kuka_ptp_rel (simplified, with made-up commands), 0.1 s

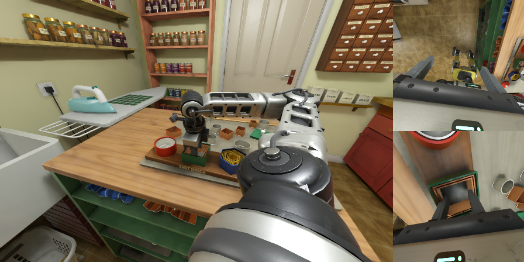R joints 66 99 -62 132 -98 96 20, 291 -428 67, 6 -25 -97, 21 -94 26, 44. L joints 167 10 -147 58 -18 115 -156, 366 170 456, 0 0 -100, 0 -100 0, 110. Torso joints 461. Base. Head -59 30. Camera 86 -77 385, 44 -75 -49, -86 -51 0

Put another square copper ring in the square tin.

R: PTP_REL {A1 0.00, A2 -0.09, A3 0.02, A4 0.03, A5 0.00, A6 0.04, A7 0.16}
R: GRIP(33.6)
